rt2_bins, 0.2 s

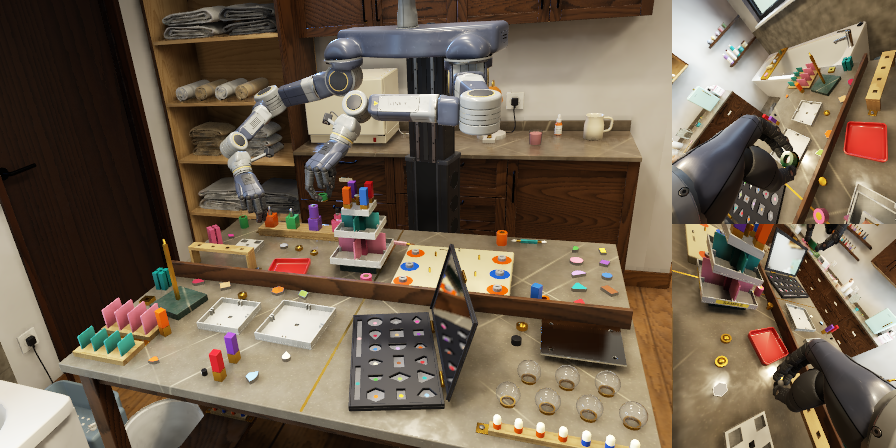R 465 -299 133, 2 4 -100, 50 87 4, 5, tips 15 35 124, 24 53 125, 6 56 125, -10 42 59, -22 40 54. L 522 1 273, 4 -1 -100, -94 34 -4, 17, tips 15 -29 124, 24 -61 125, 6 -61 125, -10 -43 56, -22 -42 51. Base. Camera 1522 806 752, -72 -56 -40, -58 81 -9

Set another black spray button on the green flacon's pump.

0 128 127 128 128 128 128 255 128 128 128 128 128 128 128 128 128 128 128 128 128 128 128 128 127 128 128 128 128 249 128 128 128 128 128 128 128 128 128 128 128 128 128 128 128 103 87 123
